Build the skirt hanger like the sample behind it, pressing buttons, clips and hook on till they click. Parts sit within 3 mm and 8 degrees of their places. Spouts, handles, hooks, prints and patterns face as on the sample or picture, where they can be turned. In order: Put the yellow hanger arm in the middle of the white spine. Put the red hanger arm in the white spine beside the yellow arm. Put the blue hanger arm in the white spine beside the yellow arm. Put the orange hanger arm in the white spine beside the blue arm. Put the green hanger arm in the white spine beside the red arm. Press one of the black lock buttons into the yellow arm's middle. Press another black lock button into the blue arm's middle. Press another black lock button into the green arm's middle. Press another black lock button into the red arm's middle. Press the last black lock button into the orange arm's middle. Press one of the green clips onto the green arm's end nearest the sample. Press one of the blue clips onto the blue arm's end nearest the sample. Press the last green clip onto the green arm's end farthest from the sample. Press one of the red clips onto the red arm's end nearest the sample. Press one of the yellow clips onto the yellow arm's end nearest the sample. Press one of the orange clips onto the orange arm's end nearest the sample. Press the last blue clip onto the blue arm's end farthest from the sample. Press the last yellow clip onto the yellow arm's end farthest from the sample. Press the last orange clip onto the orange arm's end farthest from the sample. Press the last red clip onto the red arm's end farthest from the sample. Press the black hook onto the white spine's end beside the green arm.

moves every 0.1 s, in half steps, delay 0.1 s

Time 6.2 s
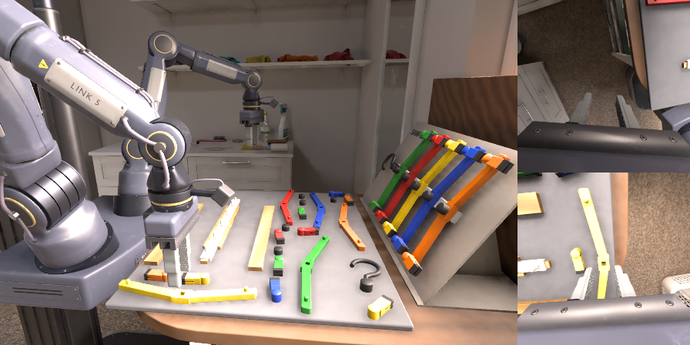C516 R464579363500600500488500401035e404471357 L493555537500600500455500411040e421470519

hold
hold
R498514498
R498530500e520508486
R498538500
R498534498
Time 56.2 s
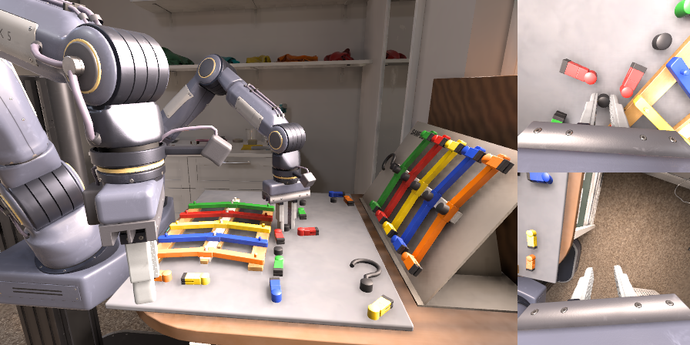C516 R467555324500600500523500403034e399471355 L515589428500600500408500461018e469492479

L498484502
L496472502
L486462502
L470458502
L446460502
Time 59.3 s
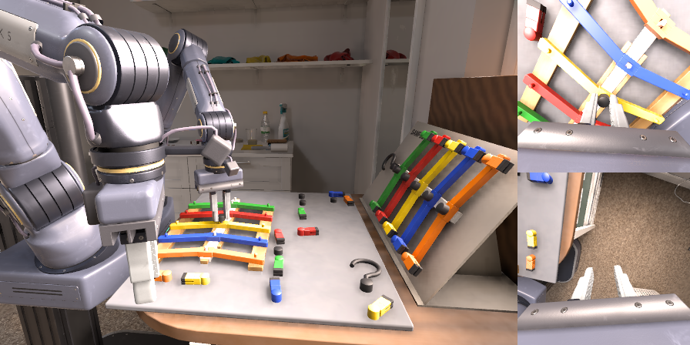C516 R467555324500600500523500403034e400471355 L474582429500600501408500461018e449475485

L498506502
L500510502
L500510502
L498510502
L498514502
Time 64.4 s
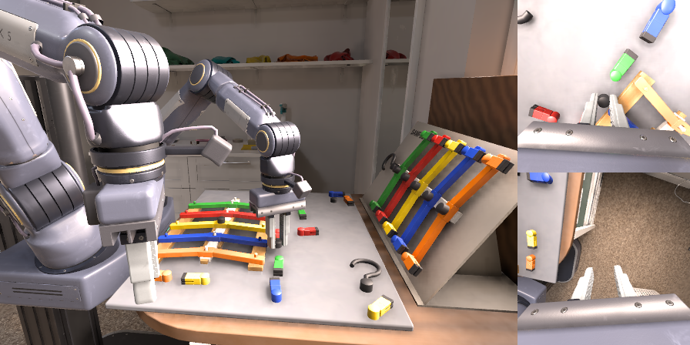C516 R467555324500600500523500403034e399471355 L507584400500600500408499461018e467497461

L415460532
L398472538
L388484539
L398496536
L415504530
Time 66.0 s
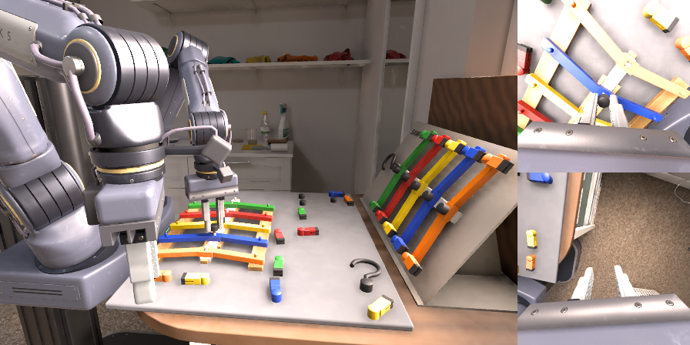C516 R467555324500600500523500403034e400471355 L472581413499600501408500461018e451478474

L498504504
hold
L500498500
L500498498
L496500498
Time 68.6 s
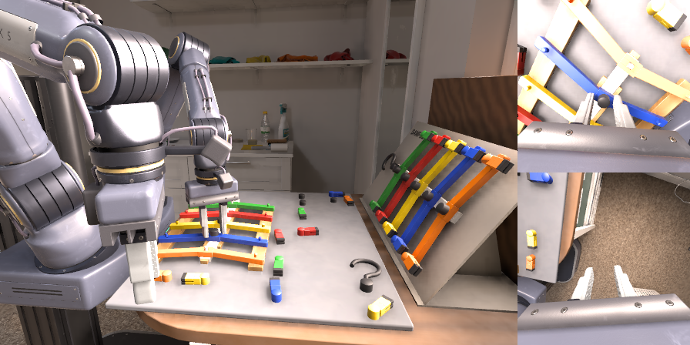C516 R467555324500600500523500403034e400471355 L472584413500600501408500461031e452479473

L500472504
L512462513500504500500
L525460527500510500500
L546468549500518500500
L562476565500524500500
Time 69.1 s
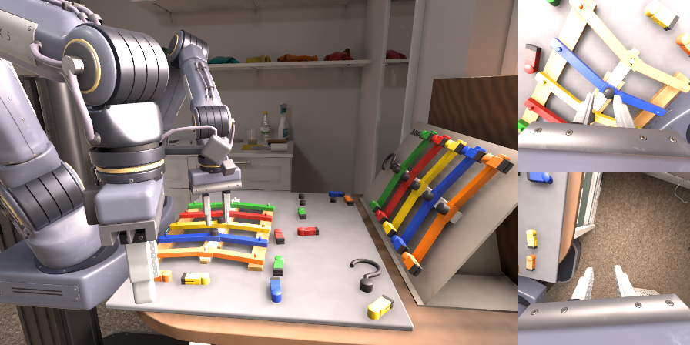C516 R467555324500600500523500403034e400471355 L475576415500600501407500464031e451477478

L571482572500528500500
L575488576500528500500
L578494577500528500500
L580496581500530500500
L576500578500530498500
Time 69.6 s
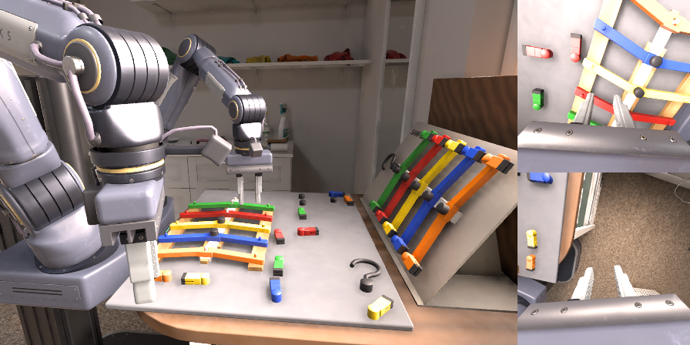C516 R467555324500600500523500403034e400471355 L495572434499600500401499488031e454478492

L576502578500530498500
L578504579500530500500
L575508576500530500500
L573512574500530500500
L573512574500528498500
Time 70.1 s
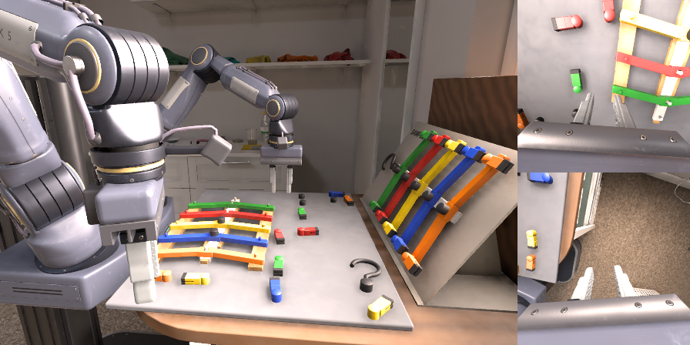C516 R467554324500600500523500403034e399471355 L516573455499600500401499516031e460484502

L560514561500524498500
L548516549500520498500
L530516531500512500500
L516516518500506500500
hold
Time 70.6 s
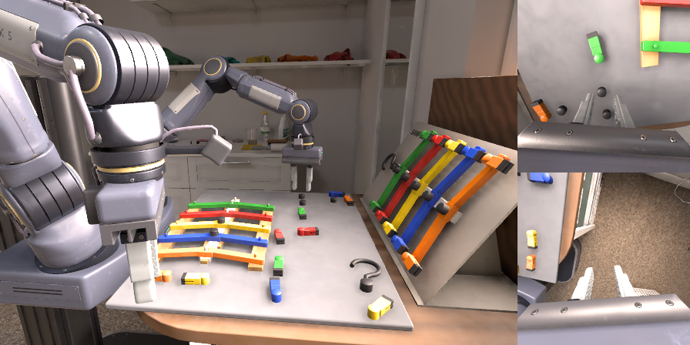C516 R467554324500600500523500403034e399471355 L531577470499600499407499536031e467492507

hold
L498498500
hold
L498502500
L498516500
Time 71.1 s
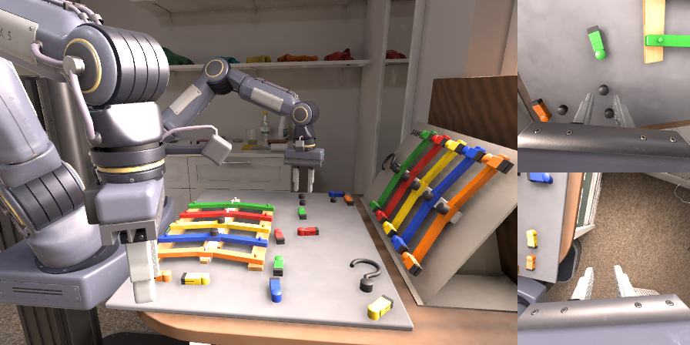C516 R467554324500600500523500403034e399471355 L532579471500600500407500537031e468492507

L498530500
L498536500
L498534500
L498528500
L498520502
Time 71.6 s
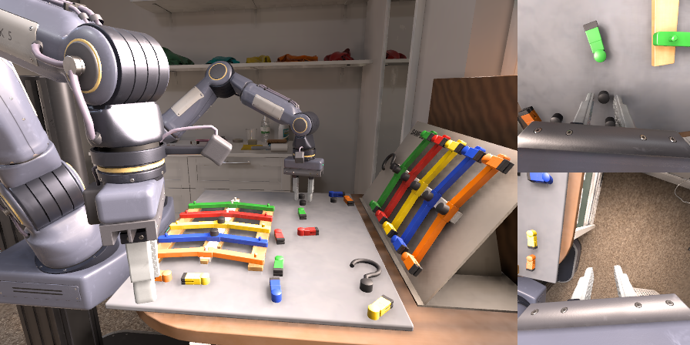C516 R467554324500600500523500403034e399471355 L532587471499600500407500537031e470495507

L498508502
L498502500
hold
L498498500500500500468
hold
hold
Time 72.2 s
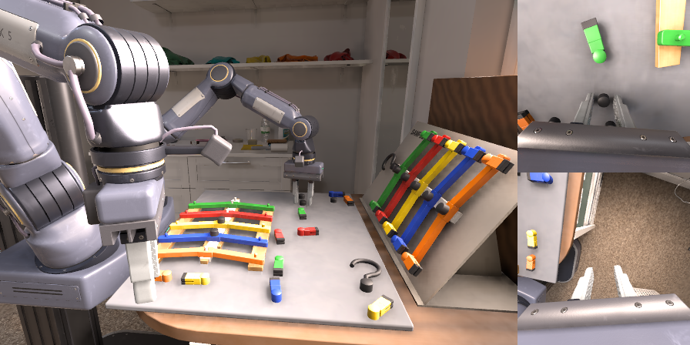C516 R467554324500600500523500403034e399471355 L532589471499600500407500537031e471496506

hold
hold
hold
L498492502
L498480502
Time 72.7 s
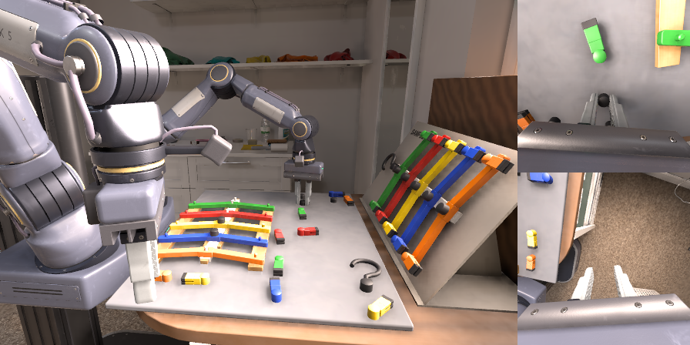C516 R467554324500600500523500403034e399471355 L532589471499600500407500537018e471496506

L490468499
L477460497
L455460493
L431466492
L412474490
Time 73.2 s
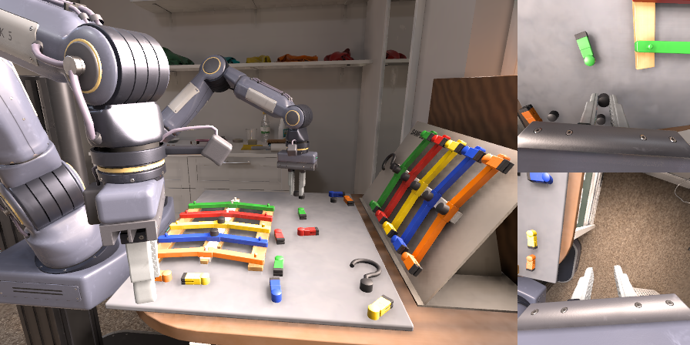C516 R467555324500600500523500403034e399471355 L525580470500600500407500537018e466490508

L404480489
L400486488
L398490486
L400494486
L400498488500500500500
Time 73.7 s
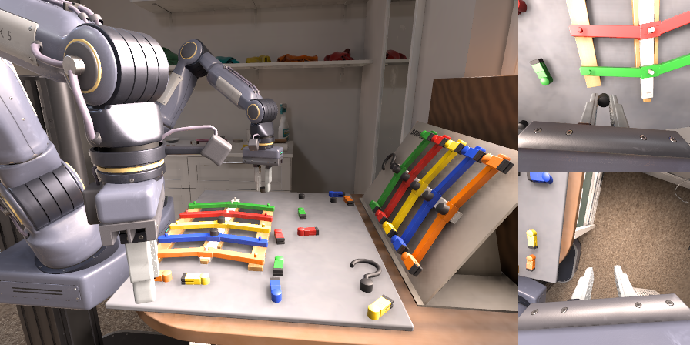C516 R467554324500600500523500403034e400471355 L499576466500600500407500537018e449478511

L410504490
L425508493
L449510494
L467512496
L484510498
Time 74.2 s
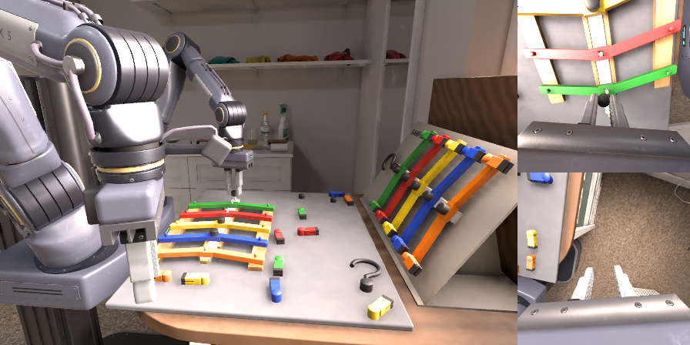C516 R467554324500600500523500403034e400471355 L479578464500600500407500537018e438473512

hold
hold
hold
L498502500
L498506500
L500508500
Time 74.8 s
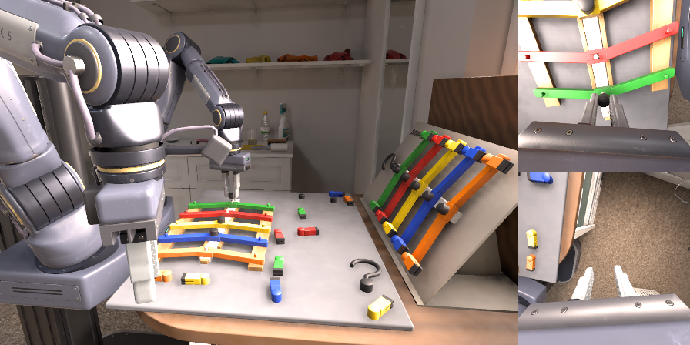C516 R467554324500600500523500403034e400471355 L478579463500600500407500537018e439473512

L500510500
L498510500
L498504502
L498500504
L500500502
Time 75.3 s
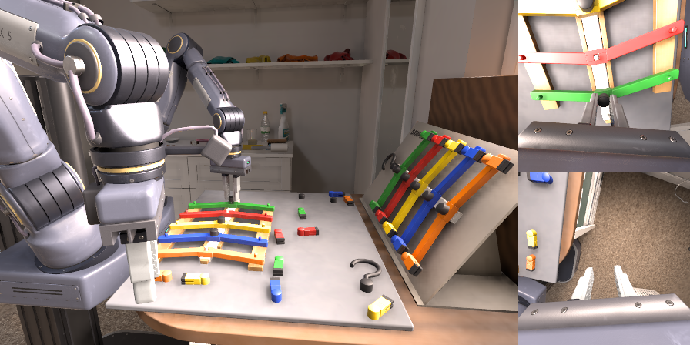C516 R467555324500600500523500403034e400471355 L478581463500600500407500537018e440474511

L500500498
L498500496
L496500498
L496500502
L496502502
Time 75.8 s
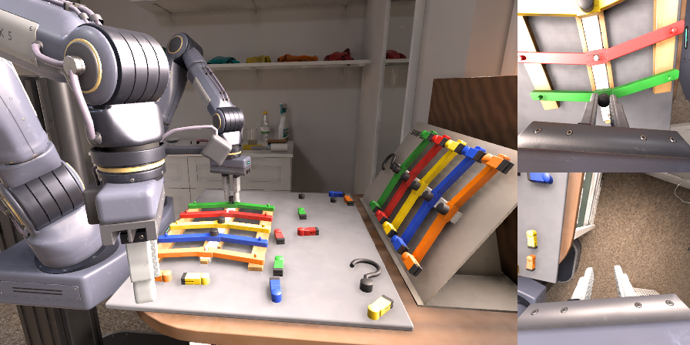C516 R467554324500600500523500403034e400471355 L478582463500600500407500537018e440474511

L498506502
L500508500
L500510500
L498510500
L498514500
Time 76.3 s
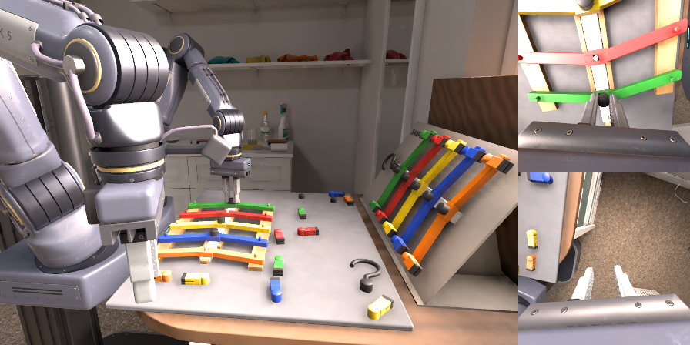C516 R467554324500600500523500403034e400471355 L478583463500600500407500537018e441474511

L498518500
L498518500
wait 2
L498510500
L498502500500502500514
L498500500
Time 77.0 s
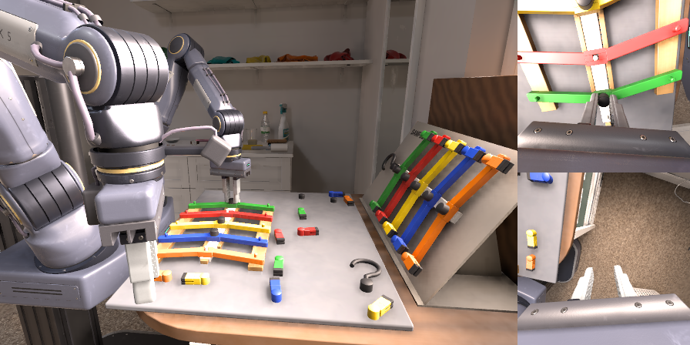C516 R467555324500600500523500403034e400471354 L478583463500600500407500537018e442474511

L498500500498500500500
hold
L498496500500500500500
L500484500
L502472502
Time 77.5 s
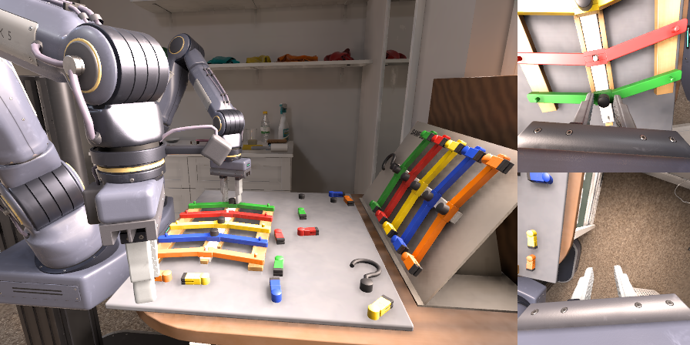C516 R467554324500600500523500403034e400471355 L478583463500600500407500537032e441474511

L517468510
L538472518
L564482527
L583490535
L591494540
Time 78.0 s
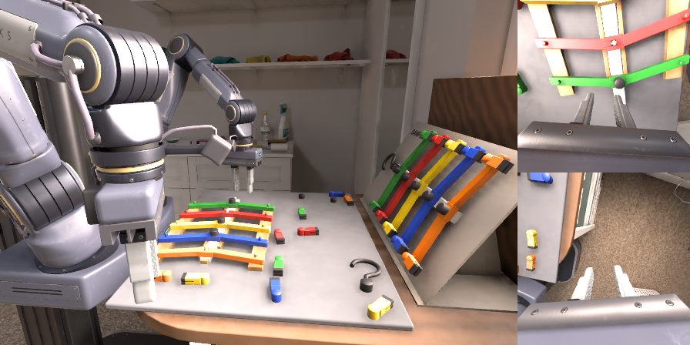C516 R467554324500600500523500403034e400471355 L489576467500600500407500537032e441474512

L595496541e548530511
L597500541
L595502541
L593504539
L589506538
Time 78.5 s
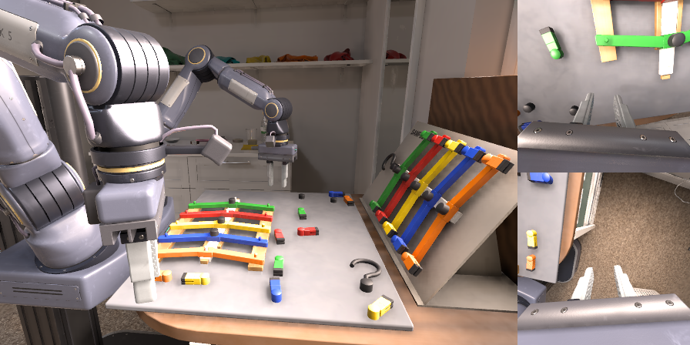C516 R467554324500600500523500403034e399471355 L515576478499600500407499537032e453482514

L574506532
L559506525
L538506518
L523506511
L511504505
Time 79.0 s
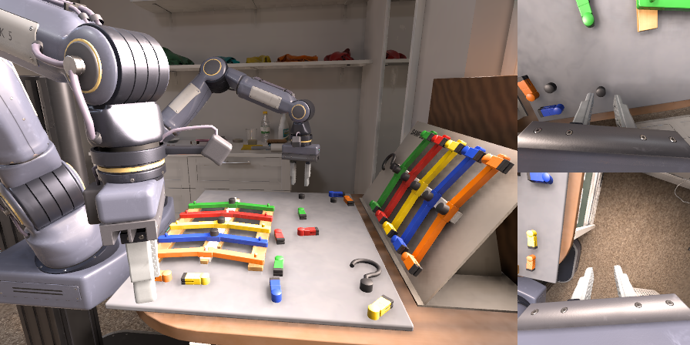C516 R467554324500600500523500403034e399471355 L532578485499600500407500537032e464491514

hold
hold
hold
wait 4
L498516500
L498532500
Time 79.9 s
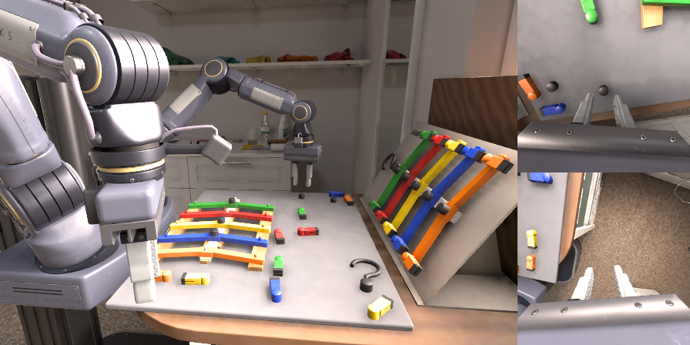C516 R467554324500600500523500403034e399471355 L533579485500600500407500537032e465492514

L498540500
L498536500
L498528500
L498518500
L498510500
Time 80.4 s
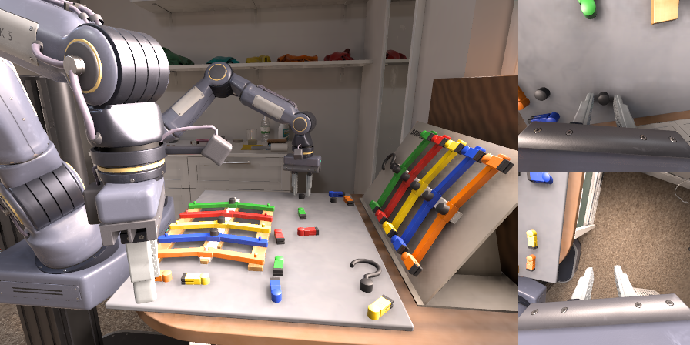C516 R467554324500600500523500403034e399471355 L533588485500600500407500537032e468495514

hold
hold
L498496500500500500468
hold
hold
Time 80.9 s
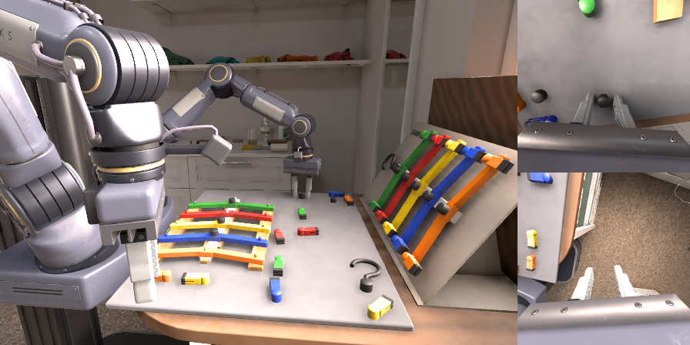C516 R467554324500600500523500403034e399471355 L533589485500600500407500537032e468496513

hold
hold
hold
hold
L498486502
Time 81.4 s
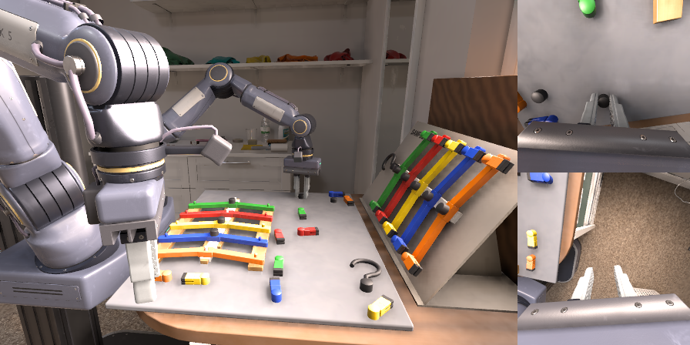C516 R467554324500600500523500403034e399471355 L533589485500600500407500537018e468496513

L496472500
L485462490
R498498500 L469462479
L448466466
L428472454
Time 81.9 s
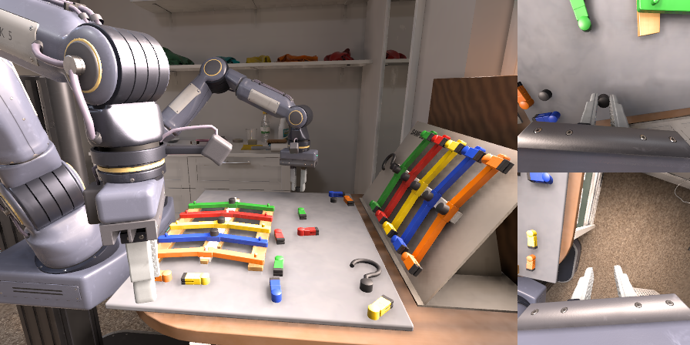C516 R467554324500600500523500403034e399471355 L529581482500600500407500537018e465491513

L415476446
L413482442500500500500
L413488442
L410490440
L413494442
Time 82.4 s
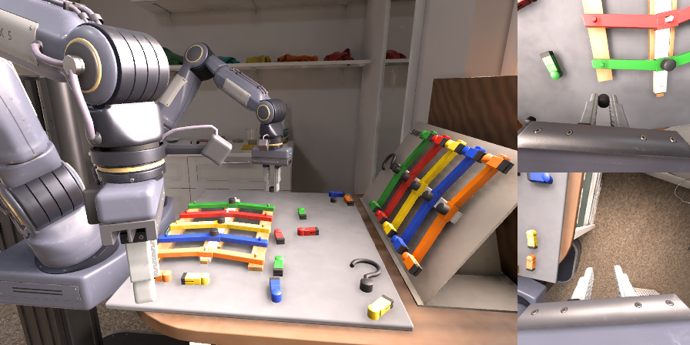C516 R467554324500600500523500403034e400471355 L506576467500600500407500537018e453481511

L411496442
L413500442
L415502444
L428506454
L443508464
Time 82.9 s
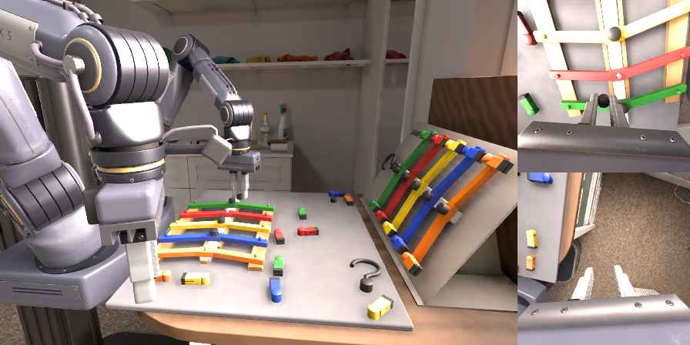C516 R467554324500600500523500403034e400471355 L483576451500600500407500537018e446475506

L463510476
L478512486
L489508495
L496502500
hold
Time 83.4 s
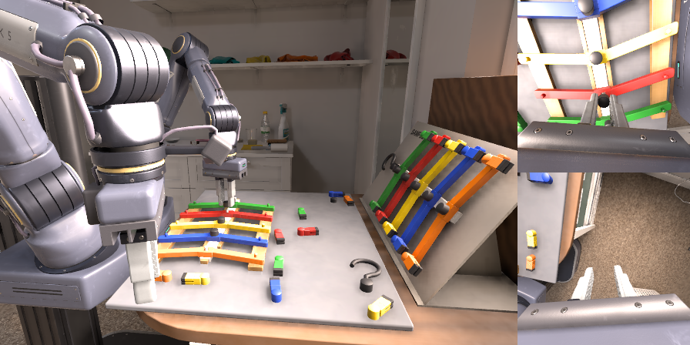C516 R467554324500600500523500403034e400471355 L476579446500600500407500537018e446475503

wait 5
L500500504
L500502504502500498500
L500504502
L498508500
L498508502
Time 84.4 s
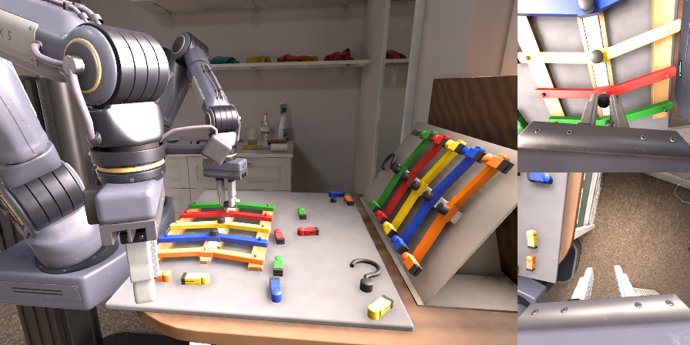C516 R467554324500600500523500403034e400471355 L476580446501600501407500537018e447475502

L498504504
L498502504
L500500500
L500500498
L498500498
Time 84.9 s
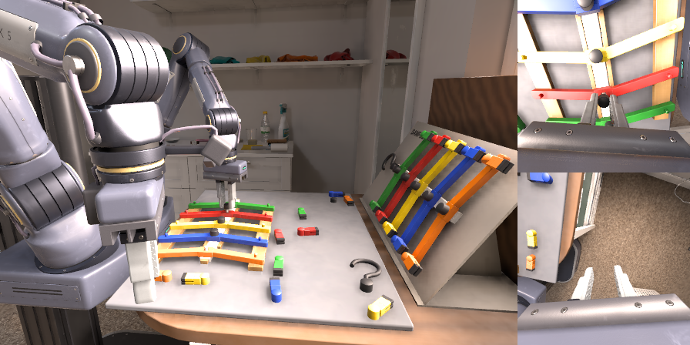C516 R467554324500600500523500403034e400471355 L476581447501600501407500537018e447475502

L494500501
L494498503
L498500504
L500504502
L500508502
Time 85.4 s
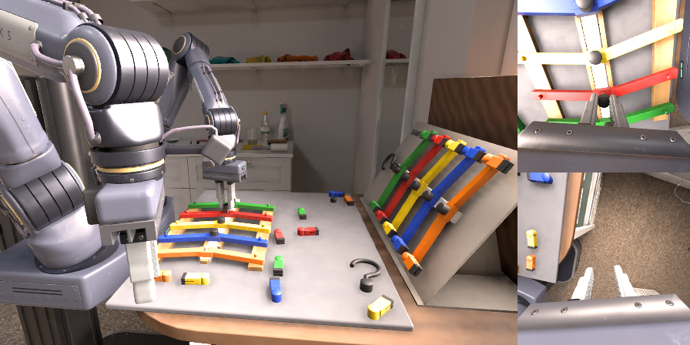C516 R467554324500600500523500403034e400471355 L476581447501600501407500537018e447475502

L500510502
L500514502
L500512502
L498512502
L498516502
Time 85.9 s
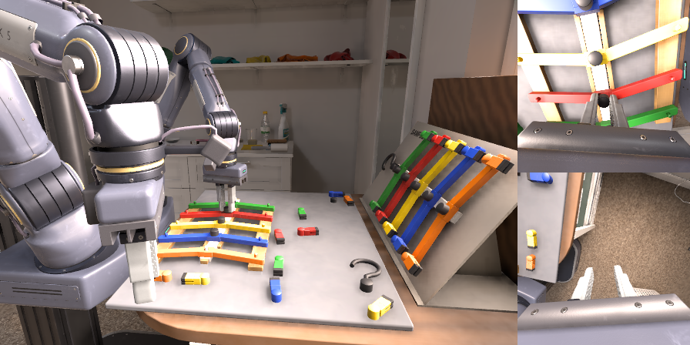C516 R467554324500600500523500403034e400471354 L476583446501600501407500537018e449476501

hold
hold
L498522504
L498526504502500500500
L500526504
hold
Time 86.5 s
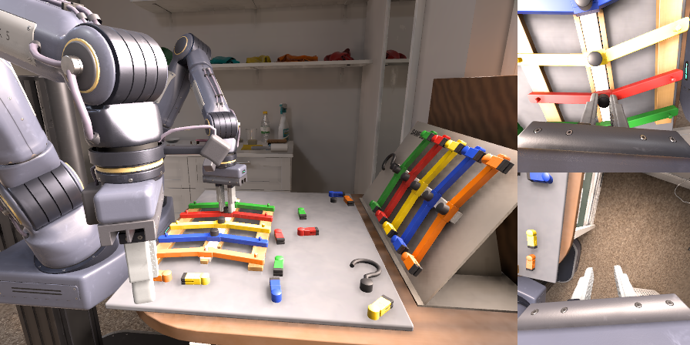C516 R467554324500600500523500403034e400471354 L476583446501600501407501537018e449476500

hold
L500514504
L500502504500500500514
L500500504
hold
hold
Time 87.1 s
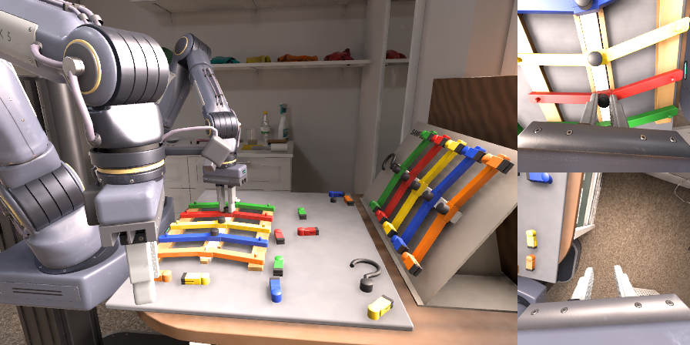C516 R467555324500600500523500403034e400471354 L476583446501600501407500537018e449476501

hold
hold
L498496500
L498484500
L500472502
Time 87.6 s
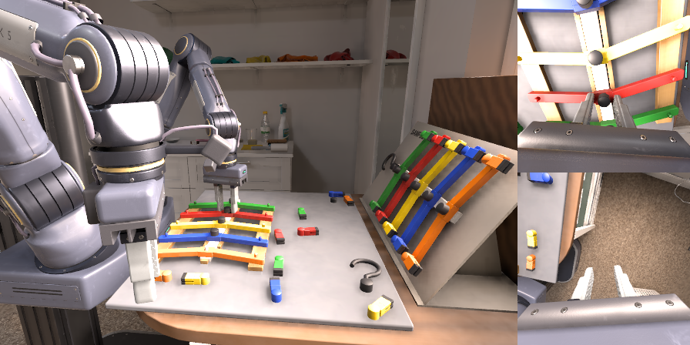C516 R467554324500600500523500403034e400471355 L476583447501600502407501537032e449476501

L517466508
L540468515
L566476527
L587482534
L597490537
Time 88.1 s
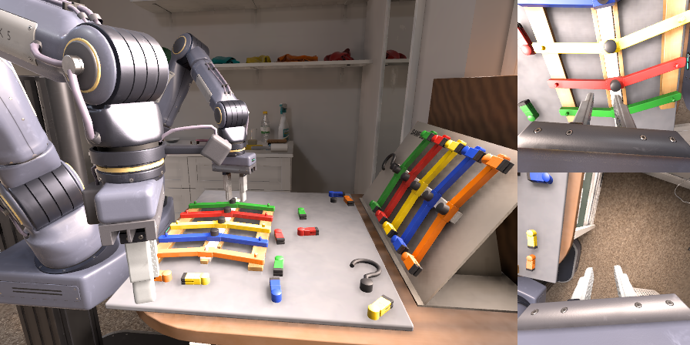C516 R467554324500600500523500403034e400471355 L485576449501600501407501537032e447475504

L603494540498500500500
L601496538
L601498538
L601500538
L603502540
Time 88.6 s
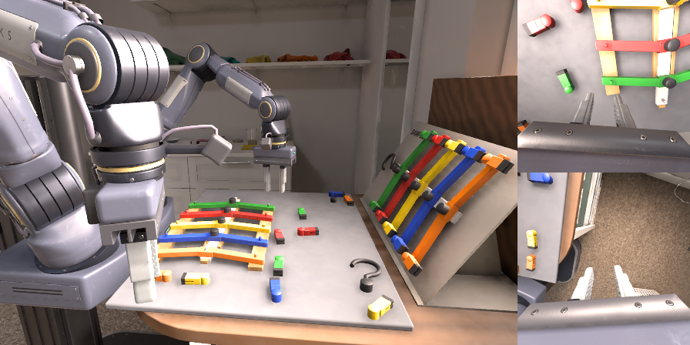C516 R467554324500600500523500403034e399471355 L510574458500600500407500537032e458483505

L605504540500500500500
L603506538
L601506536
L595508537
L580510531
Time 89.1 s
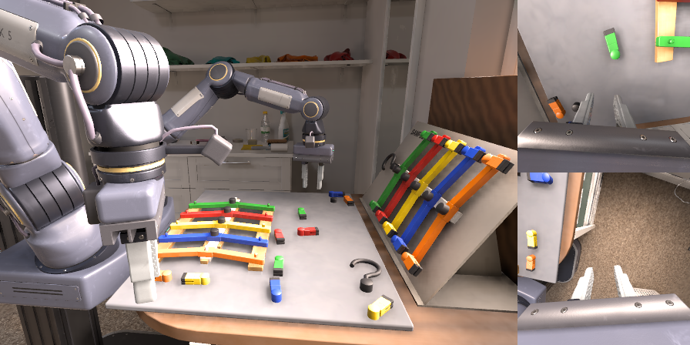C516 R467554324500600500523500403034e399471355 L541575470500600500407499537032e473497503

L563510523
L540510515
L523510509
L511504505
hold
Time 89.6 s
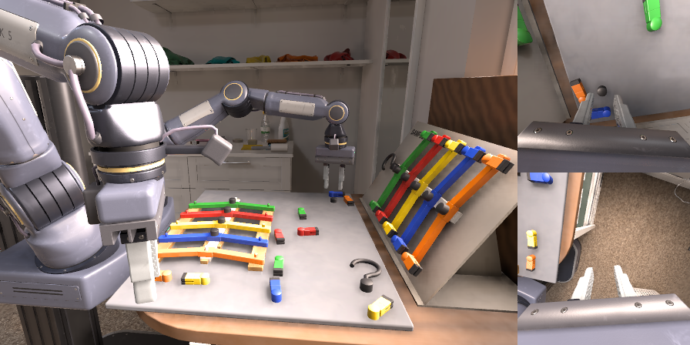C516 R467554324500600500523500403034e399471355 L556578476500600500407500537032e482511498

L498498500
hold
L498502500
L498514500
L498528500
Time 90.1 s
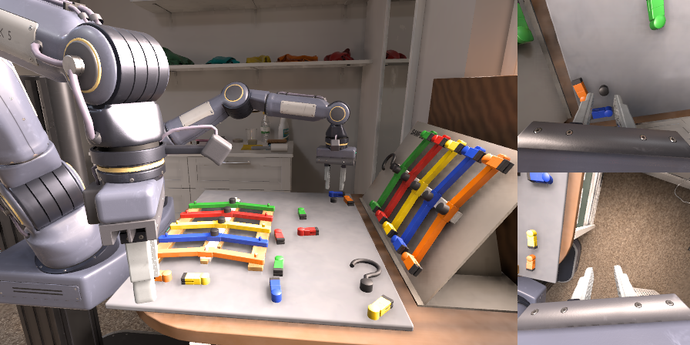C516 R467554324500600500523500403034e399471355 L557579476500600500407500537032e482511498

L498536502
L498536502
L496528500
L498518500498500500468
hold
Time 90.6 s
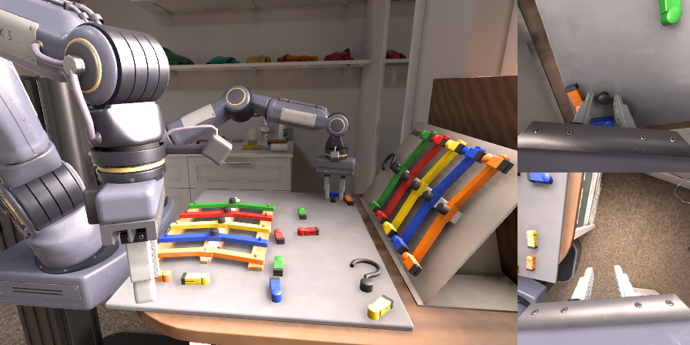C516 R467554324500600500523500403034e399471355 L557588476500600500407500537032e483514498

hold
L498498500
hold
hold
L498496500
L498486500
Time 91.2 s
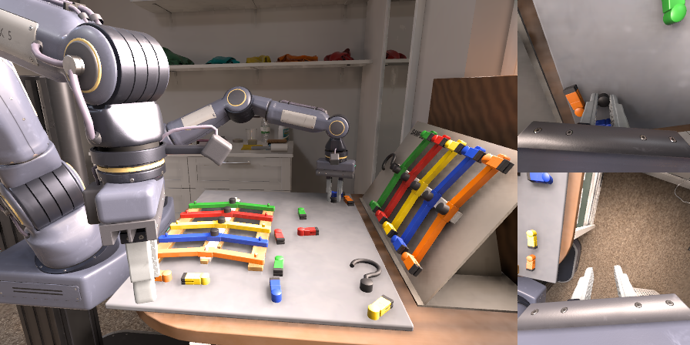C516 R467554324500600500523500403034e399471355 L557589476500600500407500537018e483515499

L494472499
L480464486
L464464470
L444470450
L426476434e468446502
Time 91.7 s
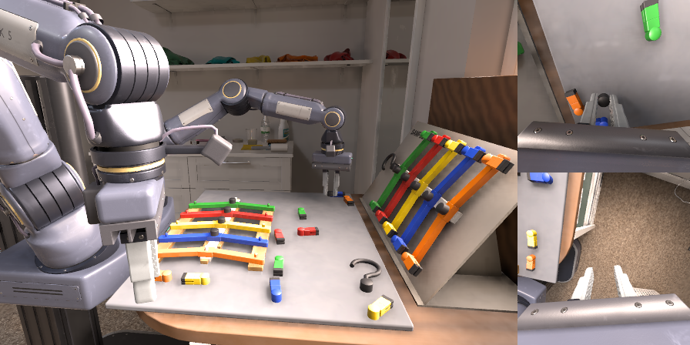C516 R467554324500600500523500403034e399471355 L552582471500600500407500537018e481509499

L415480425e467448496
L412484424e468454488
L412488422e470460481
L412488420e473464479
L410490420
